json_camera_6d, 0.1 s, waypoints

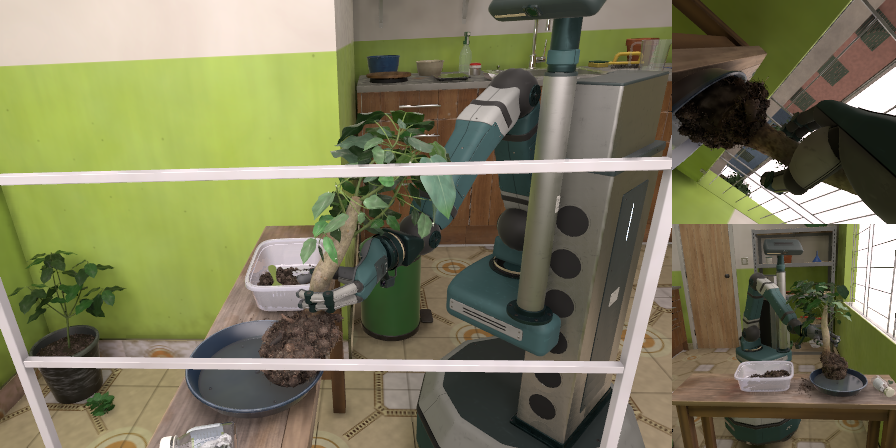R -46 100 719, -99 12 -5, 9 37 -92, 45, tips 15 17 125, 24 77 126, 6 77 126. Camera 509, -4 -92 -38
{"arm": {"position": [-0.046, 0.100, 0.719], "rotation": [0.096, 0.919, 0.381, 0.089, 0.373, -0.923], "gripper": 0.045, "thumb": [0.015, 0.017, 0.125], "index": [0.024, 0.077, 0.126], "middle": [0.006, 0.077, 0.126]}}

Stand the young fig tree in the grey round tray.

{"arm": {"position": [-0.046, 0.099, 0.720], "rotation": [0.097, 0.920, 0.379, 0.093, 0.371, -0.924], "gripper": 0.045, "thumb": [0.015, 0.017, 0.125], "index": [0.024, 0.077, 0.126], "middle": [0.006, 0.077, 0.126]}}
